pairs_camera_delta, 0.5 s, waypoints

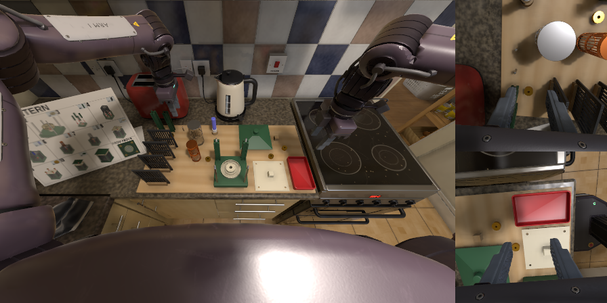R 301 -41 506, 0 54 84, 0 84 -54, 48. L -214 -174 628, 0 54 84, 0 84 -54, 38. Base. Head 0 57. Camera 628, 0 -54 -84

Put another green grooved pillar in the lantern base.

R: position x=+0 y=+0 z=+0 rotation rx=+0.2 ry=+0.2 rz=-0.2 | L: position x=-70 y=-21 z=+37 rotation rx=-0.1 ry=+0.1 rz=+0.3 | base forward=+0 left=+0 turn_left=+0.0 | head pan=+0.1 tilt=-0.1
